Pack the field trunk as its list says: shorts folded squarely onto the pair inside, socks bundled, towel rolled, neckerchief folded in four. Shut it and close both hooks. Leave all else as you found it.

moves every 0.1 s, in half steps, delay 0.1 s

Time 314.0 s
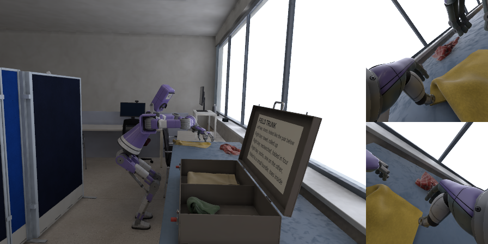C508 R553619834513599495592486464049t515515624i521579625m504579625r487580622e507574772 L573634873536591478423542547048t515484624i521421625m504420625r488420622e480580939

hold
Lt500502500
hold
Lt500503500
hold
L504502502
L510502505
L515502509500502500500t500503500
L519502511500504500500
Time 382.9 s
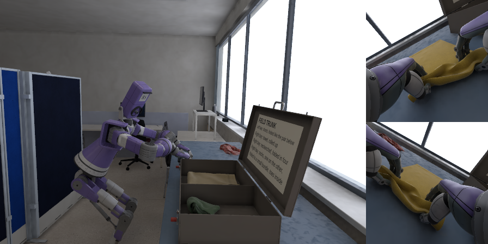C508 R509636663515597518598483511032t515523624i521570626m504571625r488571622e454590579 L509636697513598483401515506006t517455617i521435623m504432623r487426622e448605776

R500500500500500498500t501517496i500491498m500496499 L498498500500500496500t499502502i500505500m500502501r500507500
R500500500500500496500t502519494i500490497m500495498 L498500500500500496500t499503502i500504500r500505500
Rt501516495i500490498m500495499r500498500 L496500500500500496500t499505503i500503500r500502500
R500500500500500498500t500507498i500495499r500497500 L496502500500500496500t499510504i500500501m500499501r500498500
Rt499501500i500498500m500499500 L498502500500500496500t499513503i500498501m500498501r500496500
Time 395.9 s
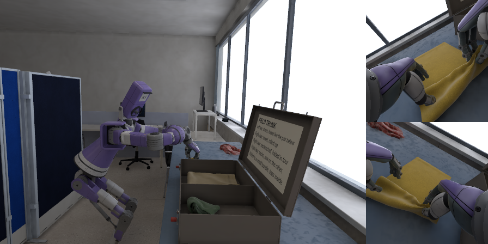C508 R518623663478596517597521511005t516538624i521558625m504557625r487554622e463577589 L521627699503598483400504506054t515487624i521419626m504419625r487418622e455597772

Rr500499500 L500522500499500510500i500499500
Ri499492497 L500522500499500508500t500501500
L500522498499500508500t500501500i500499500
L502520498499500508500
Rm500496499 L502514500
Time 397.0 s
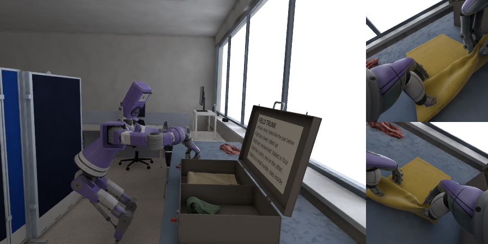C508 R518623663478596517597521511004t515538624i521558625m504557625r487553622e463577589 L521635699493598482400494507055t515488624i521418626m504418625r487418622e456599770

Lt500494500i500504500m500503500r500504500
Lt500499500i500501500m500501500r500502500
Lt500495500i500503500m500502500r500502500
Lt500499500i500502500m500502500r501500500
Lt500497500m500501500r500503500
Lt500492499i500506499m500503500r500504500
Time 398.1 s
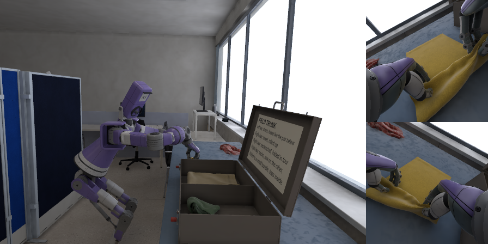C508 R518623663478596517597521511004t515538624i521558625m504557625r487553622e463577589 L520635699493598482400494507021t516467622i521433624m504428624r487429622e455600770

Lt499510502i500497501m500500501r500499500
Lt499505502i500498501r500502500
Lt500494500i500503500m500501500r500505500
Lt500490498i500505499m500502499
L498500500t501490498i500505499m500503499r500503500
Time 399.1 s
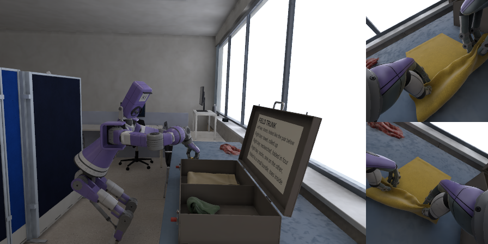C508 R518623663478596517597521511004t515538624i521558625m504557625r487553622e463577589 L520635699492598482400493507009t516460621i521439624m504433624r487436622e455600770

L498502500i500503500r500502500
Lt500497500
Lt500496499i500504499m500502500r500502500
Lr500502500
Lt500495499i500505499m500502500r500502500
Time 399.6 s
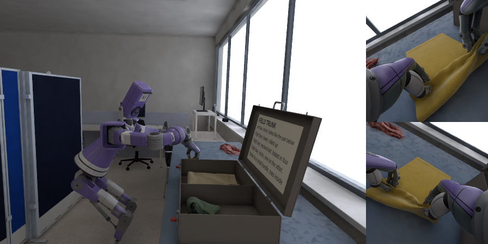C508 R518623663478596517597521511004t515538624i521558625m504557625r487553622e463577589 L520635699492598482400493506005t516458621i521440624m504436624r487439622e455600770

Lm500502500
Lr500501500
Lt500494498i499506499m500502500r500502500
Lm500503500
Lm500503499r500502500
Lt501493498i500507498r500502500
hold
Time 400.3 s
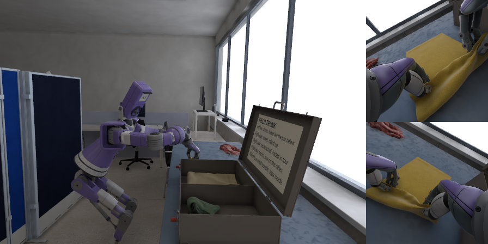C508 R518623663478596517597521511004t515538624i521558625m504557625r487553622e463577589 L520635699492598482400493506004t516459622i520441625m504439624r487442622e455600770

hold
Lt500492497m500502500
Lr500501500
L498498500500500502500e502490502
L496494500i500507498m500503499
R498500500 L496488500500500504500
L492484499t500491497
R498500500500500502500 L492478501502500506500i499508497
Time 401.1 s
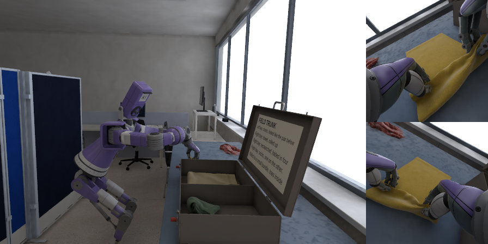C508 R518623663478596517597521511004t515538624i521558625m504557625r487553622e463577589 L519634699491598482401492506003t516458623i521441625m504440625r487444622e456598770

R498500500 L490476501502500506500
R496502500 L490476499499500508500r500501500
R494502500500500502500 L488476499499500508500
R492504499500502506500 L486478501501500510500
R490508499499500514500 L480486501501500512500
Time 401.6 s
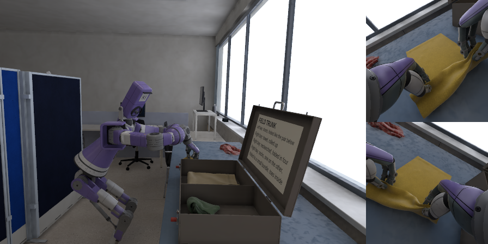C508 R517623662476596517597522511004t515538624i521558625m504557625r487553622e462577589 L516628699485597482401486506003t516458623i520441625m504440625r487445622e457595770

R486512499499500518500 L478496500499500516500
R484514499500500522500 L476502500499500516500
R482514499500500522500t501513495 L478508498499500514500
R484516499498500522500 L480516499501500514500
R486520499498500522500 L482520499501500514500
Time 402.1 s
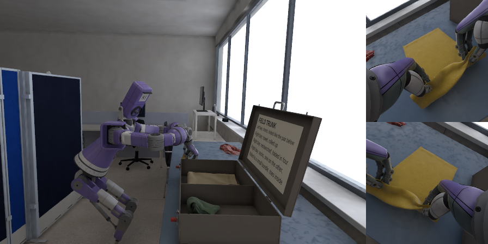C508 R513626662461591517592537511004t515538624i521557625m504557625r487553622e464578590 L510626699473595482404474506003t516458623i520441625m504440624r487445622e457594770

R488524501499500520500 L484522501499500510500
R490520501499500516500 L488522499499500508500
R490518501499500514500 L490520499500500506500
R494514498499500512500 L494516500500500504500
R496512500499500508500 L496512500500500504500
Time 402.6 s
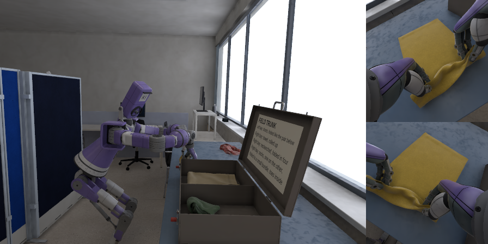C508 R509631662447583516585552510004t515537624i521557625m504556625r487553622e465581594 L506632699465592482407465506003t516459623i520441625m504440624r487445622e457596769

R498506500500500504500 L498508500
R498502500500500502500 L498504500
R500500500
hold
hold
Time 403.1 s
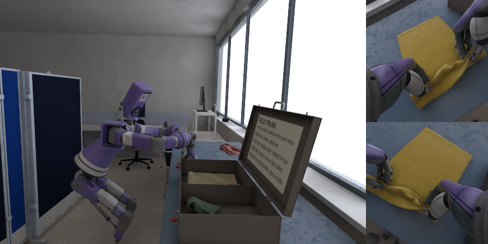C508 R508633662443581516582556510004t515537624i521557625m504556625r487553622e466582595 L505634699463591482407463506003t516459623i520441625m504440624r487445622e457597769

hold
R502502500502500498500t501512496i500494498 L506500500500500502500
R504502500502500494500t501506498i500498499m500500499r500503500 L510502501i500507498
R504502498501500488500t500499500i500501500m500503500r500506499 L506502500498500494500t500494498i500505499m500502500r500499500
R502500500501500484500t500496500i500503500m500504500r500508499 L500500500499498484500t500503500i500501499m500500501r500495500
R502500500501500482500t500495500i500504500m500504500r500507500e491492483 L498498502501498480500t499508501i500498500m500499501r500494500
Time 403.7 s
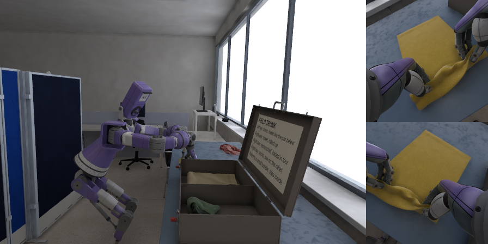C508 R509633662447583516585552511006t515537624i521558625m504558625r487555622e465582593 L507634699464591482407464506003t516459623i521441625m504440625r487445622e457597769

R502502500499500484500t500495500m500503500 L500500500501500482500t499509501i500497500r500495500
R504502500499500486500t500496500i500503500m500503500r500503500 L500500500501502484500t499510501i500495501m500497500r500495500
R504502500501500486500t500497500i500503500m500503500r500503500 L500500500499500486500t500505501i500497501
R504500498501500486500m500503500r500503500 L502500500499500488500t500504500i500497500m500496500r500496500
R504500500501500486500t500497500i500503500m500503500r500504500 L504500498501500490500
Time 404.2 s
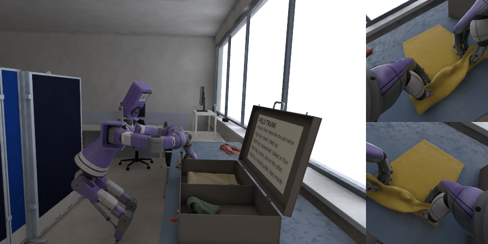C508 R510634662460590516591539511018t515530624i521563625m504563625r487563621e463581590 L507634699479596482402480506018t514470624i521437626m504438625r487437622e454598772

R504500500501500488500i500503500m500503500 L504502500501500492500t500503500i500497500m500497500r500497500
R504500500501500490500t500497500i500503500m500503500r500503500 L504502500500500494500m500498500e498496506
R504500500501500490500t500497500i500503500m500503500r500503500 L504500500500500494500t500503500i500497500m500497500r500497500
R504500500501500490500t500496500i500503500m500503500r500503500 L504500500501500492500
R504500500501500490500i500503500m500503500r500503500 L504500500500500494500t501503500i500496500m500497500r500497500
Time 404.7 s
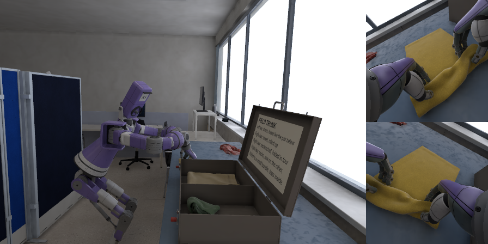C508 R512634662470594517595529511026t515526624i521568625m504568625r487568622e462582587 L508634699486597482401487506025t514473624i521434626m504433625r487433622e453598774

R504500500501500492500t500497500i500503500m500503500r500503500 L504500500500500494500i500497500
R504502500501500492500t500497500i500503500m500503500r500503500 L504500500500500494500t500503500i500496500m500496500r500497500
R504502500501500492500t500497500i500503500m500503500r500503500 L504502500500500496500i500498500m500498500
R504502500500500494500t500497500i500503500m500503500r500503500 L504502500500500496500t500504500i500497500m500496500r500496500
R504500500500500496500 L504500500500500496500
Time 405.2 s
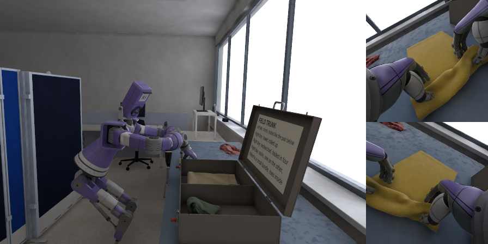C508 R513634662477596517597521511036t515521624i521572625m504572625r487573622e461582586 L510634699491598483400492506033t515477624i521429625m504429625r487429622e452599774

R504500498498500496500 L502500500m500498500
hold
R500500500500500500500
hold
L500500500498500498500t500499500m500501500r500501500
L496492498499500490500
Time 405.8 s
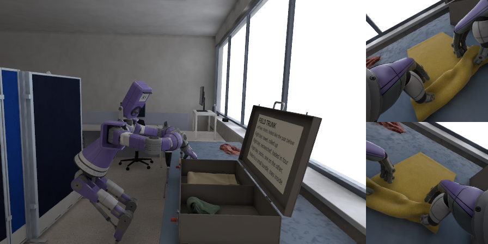C508 R514634662480596517598518511040t514519624i521574625m504574625r487575622e461582586 L510634699493598483400494506038t515480624i521427625m504426625r487426622e452599774

L492484497499500480500
L490480497500500476500
L490482499502500476500t500501500m500499500
L490480499502500476500
L488482499500500478500t500499500i500501500m500501500
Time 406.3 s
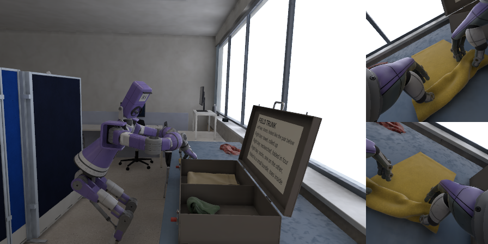C508 R514634662480596517598519511040t514519624i521574625m504574625r487575622e461582586 L509630699509598483401510506037t515479624i521427625m504427625r487427622e449600777

L480490501499500482500t500499500m500501500
L472498500501500484500t500498500i500502500m500502500r500502500
L468504498501500486500t500496500i500503500
L468504498501500486500t500499500i500502500m500502500e485508513
L468504500501500486500t500497500i500502500r500501500e485506511
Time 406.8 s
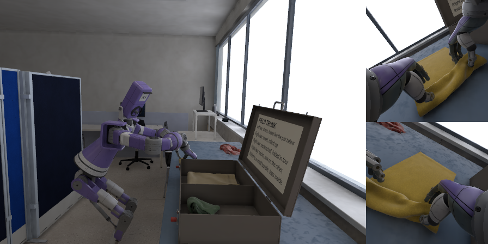C508 R514634662480596517598519511040t514519624i521574625m504574625r487575622e461582586 L504628699526595483404527506034t515478624i521429625m504428625r487428622e445603780

L470506500501500488500t500493499i500504499m500503499r500501500
L482516499t500499500i500501500m500501500
L494528500500500502500r500501500
L500532500500500506500
L500530500500500506500t500499500i500502500m500502500r500503500
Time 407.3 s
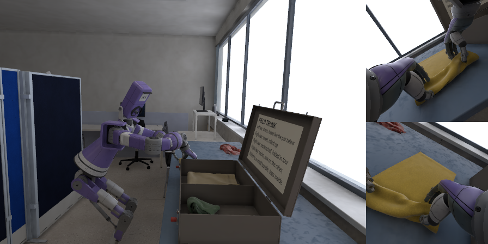C508 R514634662480596517598519511040t514519624i521574625m504574625r487575622e461582586 L498631698533593483406534506028t515474624i521431625m504430625r487429622e442605782

L500520500t500497500m500501500r500507500
L502508500500500498500t500499500m500502500r500503500
L500502500500500496500m500501500r500505500
L500502500500500496500t500495499i500503499m500502499r500504500
L500502500500500496500t500496500i500504500m500505500r500503500
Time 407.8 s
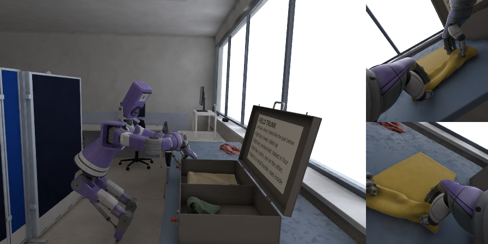C508 R514634662480596517598519511040t514519624i521574625m504574625r487575622e461582586 L498636698532593483406533506025t515473624i521433625m504432625r487435622e441608782

L500502500500500494500i500504500r500503499
L500502500500500494500t500498501i500503501
L500502500501500492500t500497500i500504500m500505500r500504500
L500502500501500492500t500496500i500505500m500505500
L500502500499500490500t500499500i500502500m500501500r500504500
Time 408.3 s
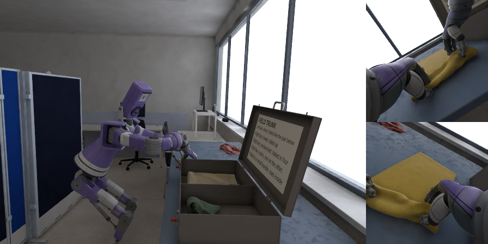C508 R514634662480596517598519511040t514519624i521574625m504574625r487575622e461582586 L499636698537591484408538506015t515468624i521438626m504437625r487439622e440609782

Lt500494498i500504499m500501499r500505500
Lt501488496i500507497m500503498r500505500
Lt501486495i500508497m500505498
Lt501490497
hold
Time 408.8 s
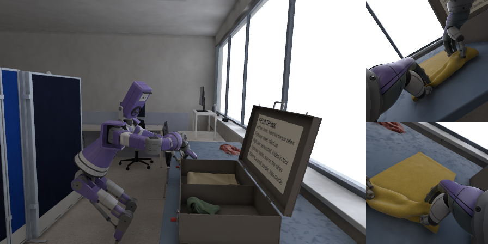C508 R514634662480596517598519511040t514519624i521574625m504574625r487575622e461582586 L499636698541590483410542506003t516461622i521444624m504442624r487445622e439610782

hold
hold
Lt500491497
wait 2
L502496500500500504500
L506492500502500506500
L510486501501500510500i499507498
L514480499501500514500e522472500
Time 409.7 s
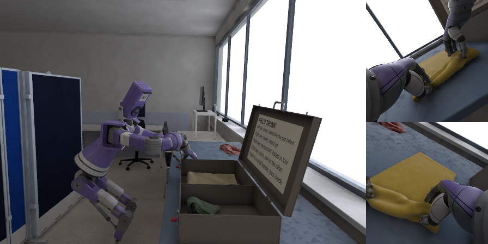C508 R514634662480596517598519511040t514519624i521574625m504574625r487575622e461582586 L499635699538591484408539506002t516461623i521443625m504443624r487446622e440609782

L516476499499502518500r500501499
L518472499499502520500t500490497
L520472501501500520500
L522474502501500520500i500507498m500502500
L524478500500500522500r500501500
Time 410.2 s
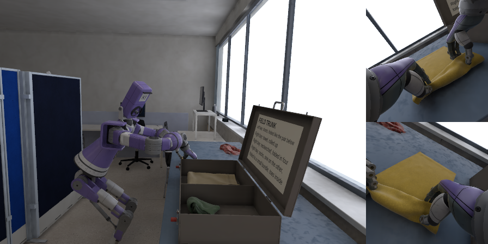C508 R514634662480596517598519511040t514519624i521574625m504574625r487575622e461582586 L503629699522596483403524507002t516461623i520444625m504443624r487447621e446602780

L526480500498500524500
L528482500498500524500t501489496i500508497m501503499
L528484500500500524500
L528488500500500524500
L528494500498500524500
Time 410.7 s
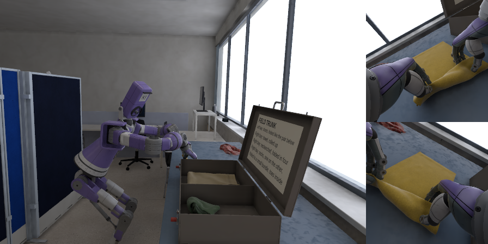C508 R514634662480596517598518511040t514519624i521574625m504574625r487575622e461582586 L510624698501599483400502507002t516461624i521445625m504444624r487448621e452596776

L528500500498500524500i499507498
L530506502500500524500
L530512502500500522500r500501500
L528516500498500522500t501488496
L522520502499500520500t501488496
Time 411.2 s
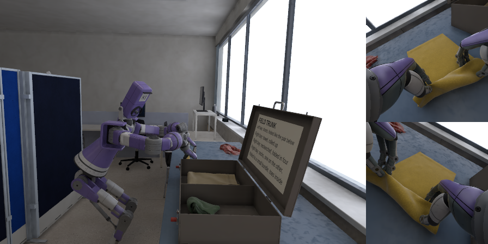C508 R514634662480596517598519511040t514519624i521574625m504574625r487575622e461582586 L516625699479596482402480507002t516461624i521445625m505445624r487448621e458594769

L516524501501500518500
L508526501501500514500i500508497e509498485
L504522500499500512500
L502516500499500508500
L500512500
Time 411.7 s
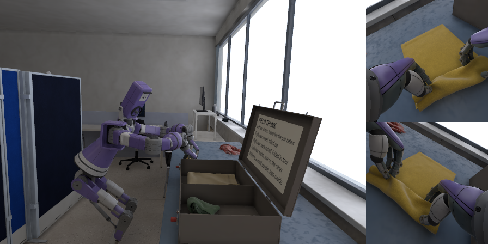C508 R514634662480596517598518511040t514519624i521574625m504574625r487575622e461582586 L519631699465592482406466507001t516461624i521445625m505445624r487449621e461594763

L500506500500500502500
hold
hold
R500500504500500498500 L502500498500498496500
R499500508500502498500t501499500i500501500m500501500r500501500 L504498496501498490500t500492497i499505498m500501500r500498501
